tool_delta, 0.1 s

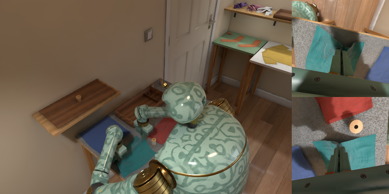R -42 1036 884, -1 100 0, 75 1 -67, 2. L -179 1037 734, 0 100 0, -74 0 67, 2. Base. Camera 1106, -2 63 78, 100 3 0

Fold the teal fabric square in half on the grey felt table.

R501494476500500500499 L500505476500500500502 B500500500
